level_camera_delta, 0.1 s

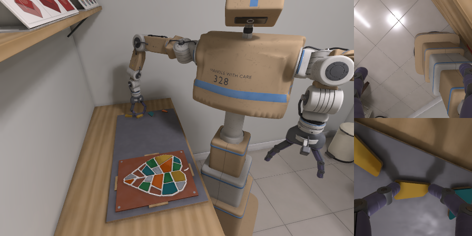R -292 715 1166, 0 100 0, 85 0 52, 39, tips 0 -26 146, 0 29 147. L 355 468 425, 0 100 0, -87 0 49, 126, tips 0 75 146, 0 -74 147. Base. Camera 753, -2 55 84, 100 3 0

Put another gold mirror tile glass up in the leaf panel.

R501496499500500500485t500511497i500482495 L500500500500500500500 B500500500
